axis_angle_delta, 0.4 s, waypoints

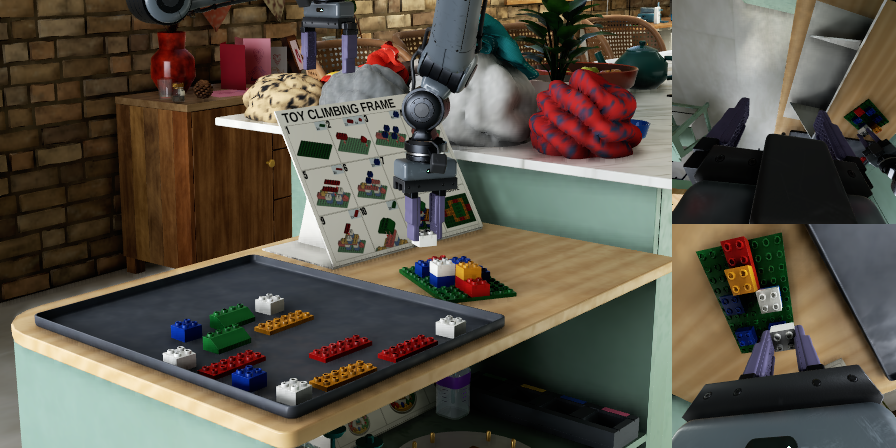R 357 -273 88, 0 0 -100, -88 47 0, 31. L 546 118 326, 0 0 -100, 0 -100 0, 94. Base. Camera -1076 -1389 540, 72 66 -24, 68 -74 0

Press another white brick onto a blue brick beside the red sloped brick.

right position: 2.3 1.2 -1.2; rotation: -0.03 0.11 -0.99 1.1; gripper: 2.1
left position: 0.0 0.0 0.0
base: 0.0 0.0 0.0
